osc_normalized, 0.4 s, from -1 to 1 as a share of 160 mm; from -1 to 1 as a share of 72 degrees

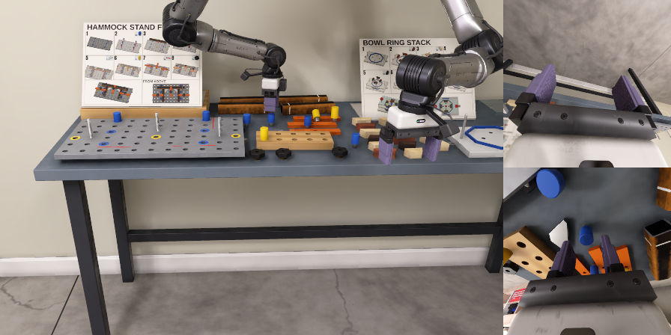R -237 -80 76, 0 0 -100, -91 41 0, 43. L 446 50 180, 0 0 -100, 0 -100 0, 94. Base. Camera 1278 -462 593, -88 18 -44, 20 98 0

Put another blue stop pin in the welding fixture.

[0.009, -0.002, -0.189, 0.000, 0.000, 0.004, 0.08, 0.000, 0.000, 0.000, 0.000, 0.000, 0.000, -1.00, 0.000, 0.000, 0.000]
